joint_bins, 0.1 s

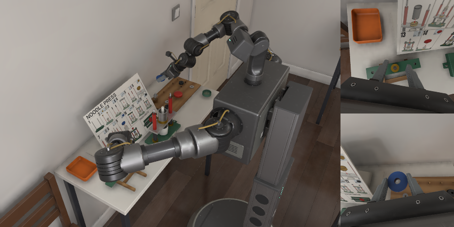R joints 99 43 -117 111 -37 -37 -47, 643 -245 188, 71 15 -69, 20 -98 0, 49. L joints 92 55 -120 118 -39 -28 -59, 520 311 86, 45 -17 -88, -35 -94 0, 48. Torso joints 745. Base. Camera -260 1092 1322, 40 -64 -66, -85 -53 -1

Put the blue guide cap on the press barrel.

134 119 130 138 112 124 152 88 128 128 128 128 128 128 128 111 128 128 128 128
